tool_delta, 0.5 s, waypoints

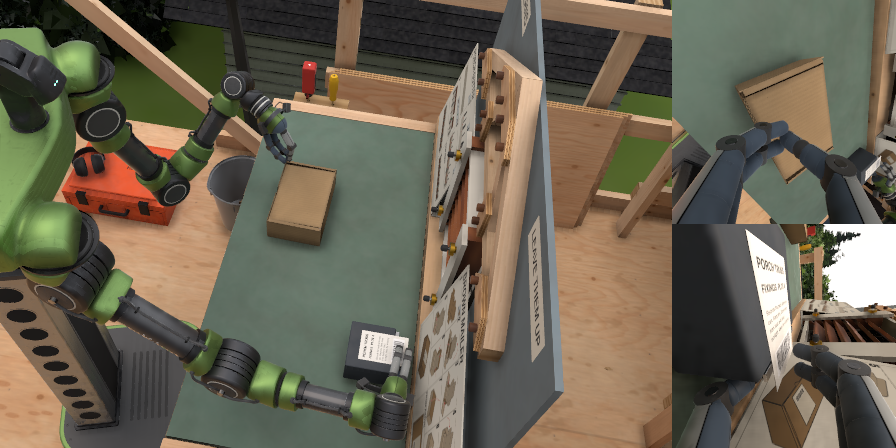R 244 1376 642, 26 26 93, 7 -97 25, 20, tips 0 -19 146, 12 18 147, -12 18 147. L -53 1309 1207, 38 88 -27, 72 -47 -52, 0, tips 0 4 145, 12 -4 146, -12 -6 146. Base. Camera 1472, 5 80 60, 100 -6 0

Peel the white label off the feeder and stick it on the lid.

R501500501499499501480t500511500i500489500m500489500 L500500500500500500501t500498499i500502499m500500499 B500500500
